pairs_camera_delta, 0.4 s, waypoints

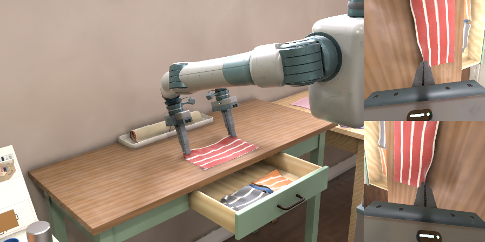R 227 60 1946, 26 96 7, -58 10 81, 3. L 20 126 1791, 25 96 8, 58 -9 -81, 2. Base. Camera 1622, -4 -94 -34

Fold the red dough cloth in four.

R: position x=+0 y=-1 z=+0 rotation rx=+0.9 ry=-0.1 rz=+0.2 grip=+15 | L: position x=+0 y=-1 z=+0 rotation rx=+0.1 ry=-0.1 rz=+0.4 grip=+13
